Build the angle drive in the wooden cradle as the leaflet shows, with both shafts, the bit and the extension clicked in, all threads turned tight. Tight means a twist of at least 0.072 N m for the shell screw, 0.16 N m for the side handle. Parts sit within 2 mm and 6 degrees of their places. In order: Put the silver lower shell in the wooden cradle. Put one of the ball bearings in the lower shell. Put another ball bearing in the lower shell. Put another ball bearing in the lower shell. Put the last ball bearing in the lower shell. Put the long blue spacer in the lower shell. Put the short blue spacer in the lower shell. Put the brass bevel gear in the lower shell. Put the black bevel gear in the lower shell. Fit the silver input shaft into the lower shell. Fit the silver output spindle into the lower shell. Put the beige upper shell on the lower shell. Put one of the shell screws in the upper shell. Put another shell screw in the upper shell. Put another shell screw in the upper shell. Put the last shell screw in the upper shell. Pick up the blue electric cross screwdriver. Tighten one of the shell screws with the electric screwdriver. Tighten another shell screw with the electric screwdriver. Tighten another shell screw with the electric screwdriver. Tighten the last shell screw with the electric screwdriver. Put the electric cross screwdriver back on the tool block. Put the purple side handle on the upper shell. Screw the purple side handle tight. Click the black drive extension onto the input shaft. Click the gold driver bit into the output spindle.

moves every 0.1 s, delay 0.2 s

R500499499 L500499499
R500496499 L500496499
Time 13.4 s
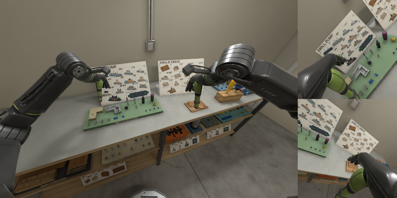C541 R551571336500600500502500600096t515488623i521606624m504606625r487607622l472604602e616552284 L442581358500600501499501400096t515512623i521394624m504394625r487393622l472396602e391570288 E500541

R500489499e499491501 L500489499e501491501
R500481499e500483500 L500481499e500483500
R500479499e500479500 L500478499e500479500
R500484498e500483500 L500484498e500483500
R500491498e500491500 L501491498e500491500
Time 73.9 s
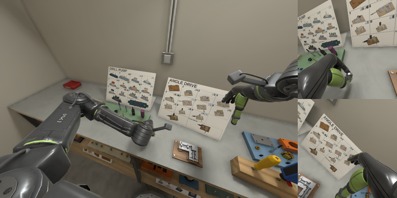C540 R581570317500600500531500595096t515488623i521606624m504606625r487607622l472604602e627551248 L511630325525597503509501400000t515461624i517447625m506455563r490457556l478458551e430570325 E518540

L555499474499513499500e551504501
L555500475500512499500e551505497
L553501475500510499500e551505493
L546504478500507500500e546506490
L538506481500504500500e538507489
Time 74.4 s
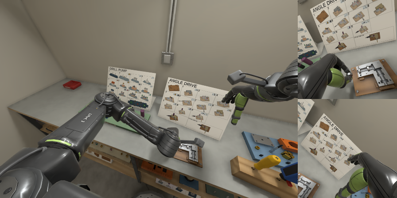C540 R581570316500600500531500595096t515488623i521606624m504606625r487607622l472604602e627551248 L541630312526597496483501401000t515461624i517447625m506455563r490457556l478458551e458573326 E518540

L528508486500502499500
L516509492
L506507496t502493497m500500499
L501503498
hold
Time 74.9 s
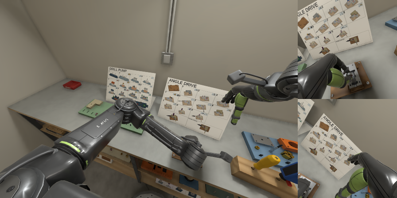C540 R580570317500600500531500595096t515488623i521606624m504606625r487607622l472604602e626551248 L559634303525597494476500403000t515461624i517447625m506455563r490457556l478458551e476576321 E518540

hold
hold
hold
hold
L497499501
hold
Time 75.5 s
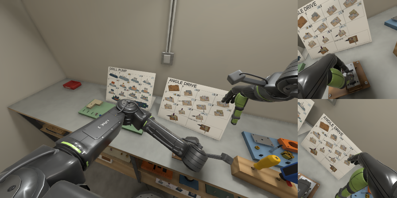C540 R581570317500600500531500595096t515488623i521606624m504606625r487607622l472604602e626551248 L560635302526596494476501403000t515461623i517447625m506455563r490457556l478458551e477577321 E518540

hold
hold
L499503498501500500500
L500506498502500499500
L500505498
L500502499
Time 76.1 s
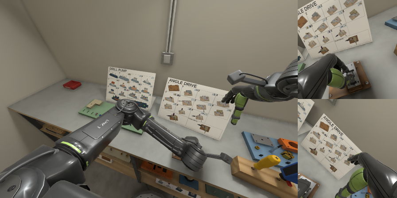C540 R581570317500600500531500595096t515488623i521606624m504606625r487607622l472604602e626551248 L560635303526597495476501403000t515461623i517447625m506455563r490457556l478458551e476578321 E518540

L499501500
L499501500
L499501500
L499501499
L499501499
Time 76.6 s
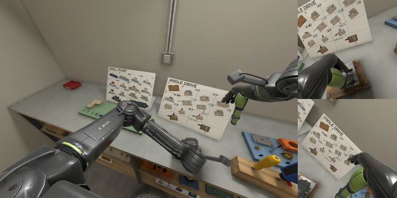C540 R581570317500600500531500595096t515488623i521606624m504606625r487607622l472604602e626551248 L560637303526596496476502403000t515461623i517447625m506455563r490457556l478458551e477579320 E518540

L499501499t501495499i500504499
Lt500498500i500501500
L498500499t500501500i500499500
Lt500503500i500497500
Lt500504500
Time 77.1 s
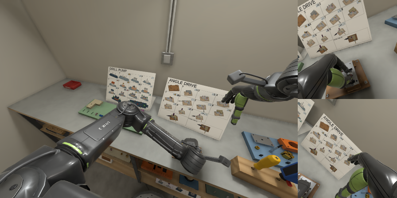C540 R581570317500600500531500595096t515488623i521606624m504606625r487607622l472604602e626551248 L560638303526596496476502403000t515461624i516446625m506455563r490457556l478458551e477580320 E518540

Li499497500
hold
Li499498500m500500501r500500501l500500501
Li500497500m500501505r500501502l501502503
Lt500501500m500501504r500502506l500501503
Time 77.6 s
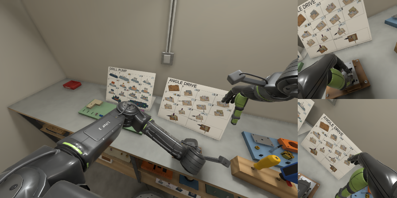C540 R581570317500600500531500595096t515488623i521606624m504606625r487607622l472604602e626551248 L560639303526596496476502403002t515465624i516443625m506455563r490457556l478458551e476580320 E518540

Lt500502500i500498500m500501506r500501504l501502505
Li499498500m500499504l500500503
Lm500499504r500500502l500500503
Lm500500502l500500502
Lm500500502r500500502
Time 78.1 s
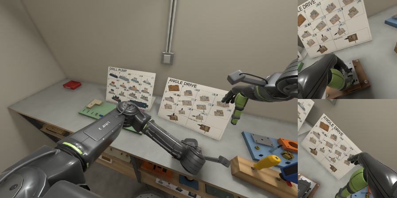C540 R581570317500600500531500595096t515488623i521606624m504606625r487607622l472604602e626551248 L560639303526596496476502403004t515467624i516439625m507456570r490459562l478460556e476580320 E518540

L499498500r500500502
L499494500m500500502r500500502l501501501
L499489499
L499487499r500501501
L499488499m499501501e502491502
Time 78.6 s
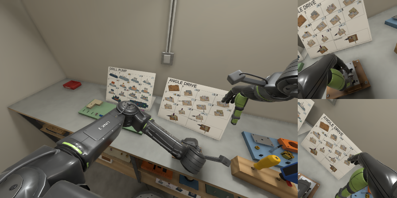C540 R581570317500600500531500595096t515488623i521606624m504606625r487607622l472604602e626551248 L560637303527596496476502403005t515467624i515438625m507456573r490459565l479461559e476579320 E518540

L499492500
L499497499
hold
Lt500500501
hold
Lt500505502i499494502
Lt500518503i499479503
Lt500533501i499466500
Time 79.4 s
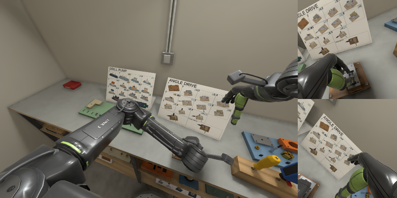C540 R581570317500600500531500595096t515488623i521606624m504606625r487607622l472604602e626551248 L560634303526596496476502403005t515468624i515439625m506456574r490460566l479461559e477576321 E518540

Lt500536497i500465496
Lt500526496i501477496
hold
hold
hold
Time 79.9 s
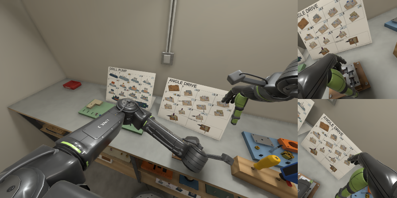C540 R581570317500600500531500595096t515488623i521606624m504606625r487607622l472604602e626551248 L560634303526596496476502403065t515507625i515397624m506457574r490460566l479461559e477577321 E518540

hold
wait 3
L498498500t501498501i500503501
L494494502t500485501i499517500
L489491504t500484500i500517499
L478490509t500488498i500513494
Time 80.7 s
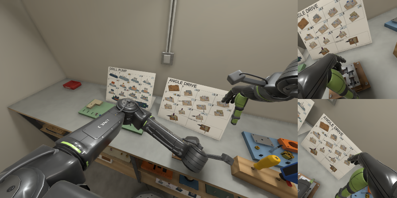C540 R581570317500600500531500595096t515488623i521606624m504606625r487607622l472604602e626551248 L560634303526596496476502403071t515512623i515395624m506457574r490460566l479461559e477576321 E518540

L466492514500501501500t500492493i501513484
L454494520501501502500t501489485i501511485e455488513
L446496524501501502500t501491485i501509490e445486511
L442498526500501502500t501490490i500502498e437484507
L441498527500501503500t500496496i501504500e433486501
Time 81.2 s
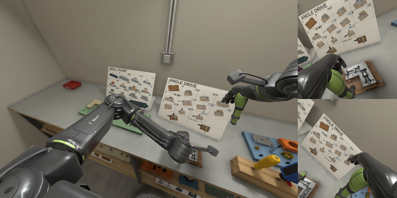C540 R580570317500600500531500595096t515488623i521606624m504606625r487607622l472604602e626551248 L543629310525597497475503403031t516487613i516424608m506457574r490460566l479461559e456571327 E518540

L440500526500501504500t500497499e434487494
L440500526501502504500i500501499e433485488
L441500526501502503500t500496499i500503499m501500498r500500498l500500499e435485481
L441500527500501503500t500501500i500501500m501500500r500500501l500500501e438485475
L441501527500501504500t500499500i500503500m500500499r500500499l500500499e441484471
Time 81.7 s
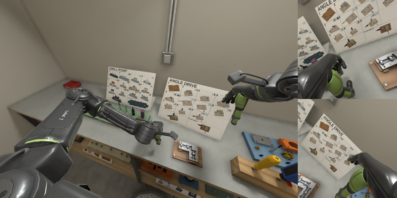C540 R581570316500600500531500595096t515488623i521606624m504606625r487607622l472604602e627551247 L515630324520598497473502404023t516481607i517428607m506457574r490460566l479461559e427565325 E518540

L442501526501502504500t501498500i500499500m500500501r500500501l500500501e447486467
L441500526501502504500t500497500i500501500m499500500l500499500
L441500526501502504500t500499500i500499501m500500501l500500501
L442501526501502504500
L441501526501501504500i500499500
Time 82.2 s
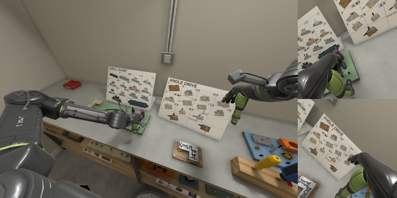C540 R581570317500600500531500595096t515488623i521606624m504606625r487607622l472604602e627551248 L484630339513599497470502405019t517478606i517430607m506457574r490460566l479461559e397558308 E518540

L441500526501501503500
L441500526501502503500
L442500526501502504500
L442500526501502504500
L443501526501502503500
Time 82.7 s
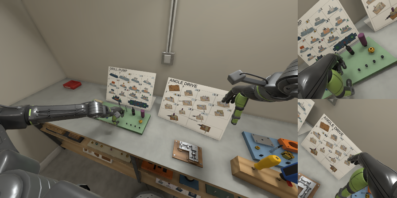C540 R581570317500600500531500595096t515488623i521606624m504606625r487607622l472604602e627551248 L453631353507600499467501406019t517477606i517429607m506457574r490460566l478461560e382556289 E518540

L443502525501501503500
L443503525501501503500
L445504524
L453506521501501502500e503498509
L462509516e505499512
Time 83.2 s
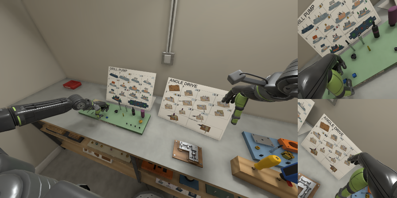C540 R581570317500600500531500595096t515488623i521606624m504606625r487607622l472604602e627551248 L421633368502600500465500406019t517477606i517429607m506457574r490460566l478461560e378557283 E518540

L477509511e505500511
L488510505e504501509
L495505501
hold
hold
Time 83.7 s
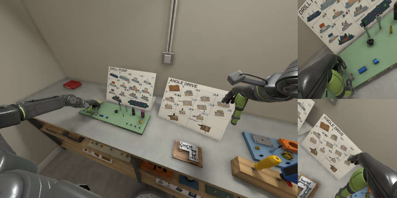C540 R581570317500600500531500595096t515488623i521606624m504606625r487607622l472604602e628551247 L404638377500600500464500407020t517477606i517429607m506457574r490460566l478461560e381557287 E518540

hold
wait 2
L503498498
hold
L502498498
hold
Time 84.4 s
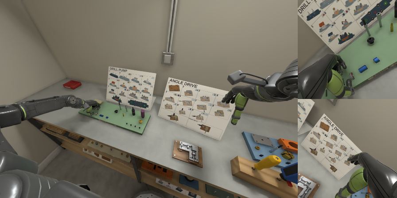C540 R581570317500600500531500595096t515488623i521606624m504606625r487607622l472604602e627551247 L403639377500600500464500407020t517477606i517429607m506457574r490460566l478461560e381557288 E518540

hold
L499502498
L498506498501500500500
L499508498
L500508498
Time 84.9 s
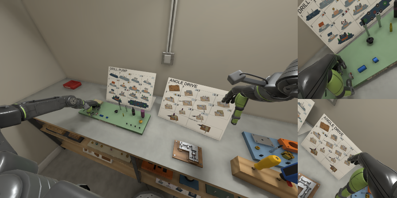C540 R581570317500600500531500595096t515488623i521606624m504606625r487607622l472604602e627551248 L403640376500600500464500407020t517477606i517429607m506457574r490460566l478461560e381557288 E518540

L501508498
L501506499
hold
hold
hold
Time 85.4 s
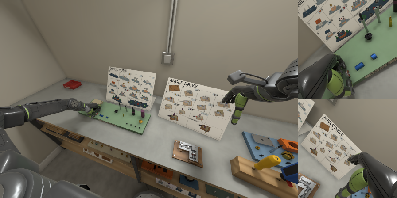C540 R581570317500600500531500595096t515488623i521606624m504606625r487607622l472604602e627551247 L403644376500600501464501407020t517477606i517429607m506457574r490460566l478461560e382558289 E518540

Lt501495500i501505500
hold
Li500505500
Lt500498500i500505500
Li500505500
Lt500498500i501505500
Lt500497500i500505500
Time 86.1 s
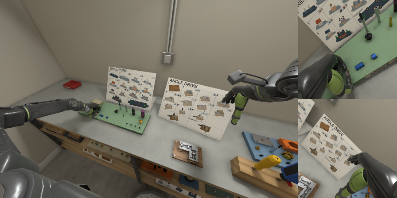C540 R581570317500600500531500595096t515488623i521606624m504606625r487607622l472604602e627551247 L403644376500600501464501407011t517472606i518435608m506457574r490460566l478461560e382558289 E518540

Lt500500499i500501500
Lt500498498i500502498m500500498r500500499l500500498
Lt501497498i501503498m500500497r500500497l501500497
Lt501496499i501504498m500500497
L501499499t500497499m500500497r500500497l501499497
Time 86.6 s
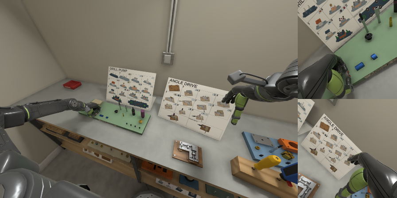C540 R581570317500600500531500595096t515488623i521606624m504606625r487607622l472604602e627551248 L403644376500600501464501407009t517471606i518439608m506457574r490460566l478461559e382558289 E518540

Lm500500497r500500497
Lm500500497r500500497l500500498
Lm500500497r500500497l500500498
L501496499
L501491498m500500497r500499498l500499498
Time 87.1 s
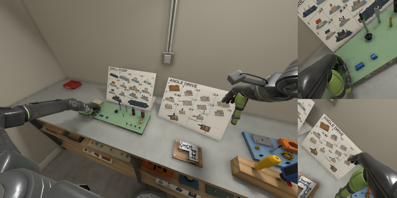C540 R581570317500600500531500595096t515488623i521606624m504606625r487607622l472604602e627551248 L403644376500600501464501407008t518470606i518438608m506456568r490460560l479460555e382558289 E518540

L506485496
L515482492501501500500
L527483486500503500500m500499499r499499499l500499499
L539484480500506500500
L548485475500510500500
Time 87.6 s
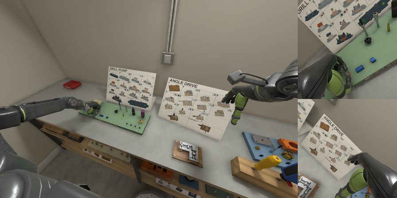C540 R581570317500600500531500595096t515488623i521606624m504606625r487607622l472604602e628551247 L406640375500600502464501407007t518470607i518438608m506456565r490459558l479459553e380557286 E518540

L553487473500512500500
L556489472499514500500
L557490471499516500500
L558491471500517499500
Re499500500 L557493471500518499500e508495516
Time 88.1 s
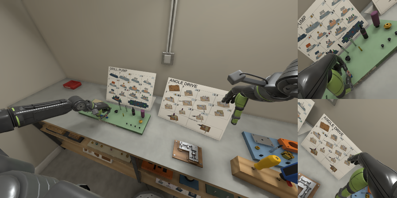C540 R581570317500600500531500595096t515488623i521606624m504606625r487607622l472604602e627551248 L434632361500600501445501417008t518470607i518438608m506455564r490459557l478459552e379556283 E518540

L558493472500519500500e511494522
L558493472500520500500e515494526
L558496470499521500500e520495529
L557497471499521500500e525494534
L557497472500521500500e528495535
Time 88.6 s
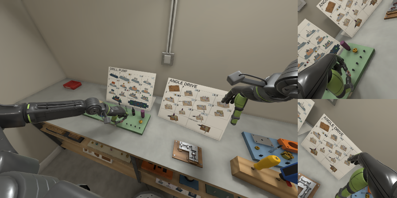C540 R581571317500600500531500595096t515488623i521606624m504606625r487607622l472604602e627552248 L461630347500600501422501438008t518470607i518438608m506455564r490459557l478459552e383555291 E518540

L558497471500521499500e533496536
L557498471500520499500e538496536
L557499471500520500500e544497536
L556499471500520500500e550497534
L557500470500520500500
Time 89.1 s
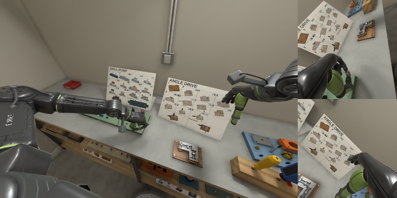C540 R581570317500600500531500595096t515488623i521606624m504606625r487607622l472604602e627551248 L492629332500600501404501472008t518470607i518438608m506455564r490459557l478459552e399552310 E518540

L557500471500519499500
L558501471500518499500
L557501471500516499500e561501517
L556502471500515500500
L556503471500514500500
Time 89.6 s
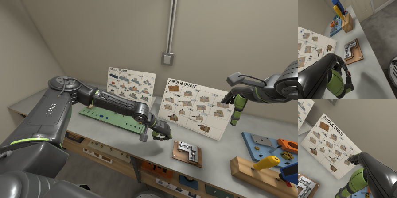C540 R581571316500600500532500595096t515488623i521606624m504606625r487607622l472604602e627552247 L525630315500600500401500511008t518470607i518438608m506455564r490459557l478459552e435553327 E518540

L555504471500512499500
L548507475500509499500e552511497
L539509480500505499500
L528511485
L516510491
